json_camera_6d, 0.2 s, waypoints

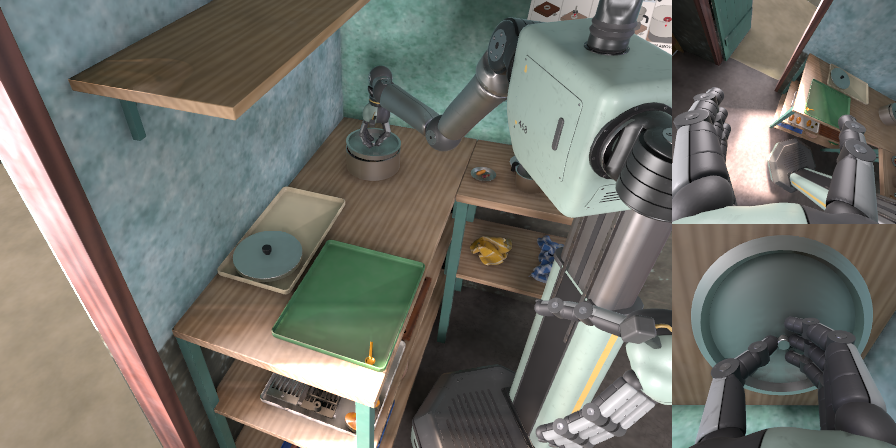R 131 -290 1754, -5 75 66, -99 -14 9, 11, tips 0 -16 144, 23 10 145, 0 13 147, -23 7 145. L 247 163 565, -69 32 65, 13 -83 55, 126, tips 0 76 145, 23 -74 147, 0 -74 147, -23 -74 147. Base. Camera 1026, -4 -76 -65
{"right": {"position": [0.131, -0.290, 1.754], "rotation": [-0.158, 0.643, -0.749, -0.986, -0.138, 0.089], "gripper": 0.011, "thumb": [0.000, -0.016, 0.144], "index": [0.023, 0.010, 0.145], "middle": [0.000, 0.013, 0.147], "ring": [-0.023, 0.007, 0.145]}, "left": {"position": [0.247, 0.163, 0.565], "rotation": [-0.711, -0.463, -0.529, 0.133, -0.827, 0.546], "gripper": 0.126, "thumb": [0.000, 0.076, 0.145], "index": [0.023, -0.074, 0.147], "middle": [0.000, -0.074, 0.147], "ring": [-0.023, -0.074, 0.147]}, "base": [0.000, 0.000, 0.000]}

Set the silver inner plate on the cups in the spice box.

{"right": {"position": [0.130, -0.286, 1.758], "rotation": [-0.158, 0.644, -0.749, -0.986, -0.138, 0.089], "gripper": 0.000, "thumb": [0.000, -0.011, 0.142], "index": [0.023, 0.011, 0.145], "middle": [0.000, 0.005, 0.144], "ring": [-0.023, 0.007, 0.145]}, "left": {"position": [0.247, 0.163, 0.565], "rotation": [-0.711, -0.462, -0.530, 0.133, -0.828, 0.544], "gripper": 0.126, "thumb": [0.000, 0.076, 0.145], "index": [0.023, -0.074, 0.147], "middle": [0.000, -0.074, 0.147], "ring": [-0.023, -0.074, 0.147]}, "base": [0.000, 0.000, 0.000]}
